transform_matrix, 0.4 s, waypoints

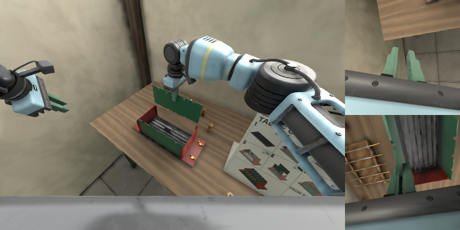R 585 -12 232, 0 1 -100, -82 57 0, 3. L 438 381 313, 46 1 -89, -77 -50 -41, 18. Base. Head 0 47. Camera 139 0 584, 69 0 -73, 0 -100 0
right matrix: -0.567 -0.824 0.000 0.585 -0.824 0.567 0.009 -0.012 -0.008 0.005 -1.000 0.232; gripper: 0.003
left matrix: 0.443 -0.767 0.465 0.438 -0.869 -0.495 0.011 0.381 0.222 -0.409 -0.885 0.313; gripper: 0.018
base: 0.000 0.000 0.000
head: 0.000 0.813

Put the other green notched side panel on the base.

right matrix: -0.567 -0.824 -0.020 0.581 -0.823 0.567 -0.038 -0.012 0.043 -0.005 -0.999 0.227; gripper: 0.000
left matrix: 0.443 -0.766 0.465 0.437 -0.869 -0.496 0.011 0.382 0.222 -0.409 -0.885 0.314
head: -0.002 0.811
